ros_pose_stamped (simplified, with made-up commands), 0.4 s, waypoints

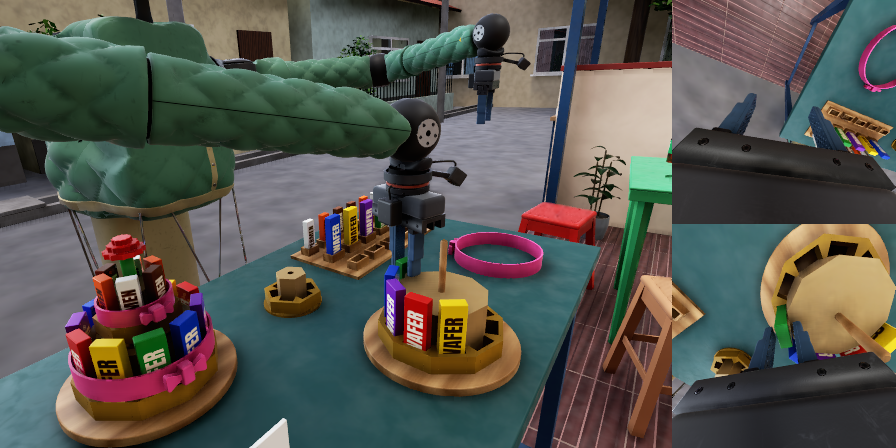R 795 -78 106, 0 0 -100, 94 -35 0, 26. L 717 540 267, 0 0 -100, 12 -99 0, 74. Base. Camera 1057 -616 391, -56 76 -34, 81 58 -4
right_pose: {position: {x: 0.7950, y: -0.0776, z: 0.1056}, orientation: {x: 0.823, y: 0.568, z: 0.000, w: 0.001}}
right_gripper: {position: 0.0261}
left_pose: {position: {x: 0.7165, y: 0.5398, z: 0.2672}, orientation: {x: -0.998, y: -0.060, z: 0.002, w: 0.000}}
left_gripper: {position: 0.0740}
base: {forward: 0.0000, left: 0.0000, turn_left: 0.000}

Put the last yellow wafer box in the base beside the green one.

right_pose: {position: {x: 0.7925, y: -0.0758, z: 0.1358}, orientation: {x: 0.819, y: 0.574, z: -0.001, w: 0.001}}
left_pose: {position: {x: 0.7162, y: 0.5398, z: 0.2676}, orientation: {x: -0.998, y: -0.060, z: 0.002, w: 0.000}}
base: {forward: 0.0000, left: 0.0001, turn_left: 0.000}
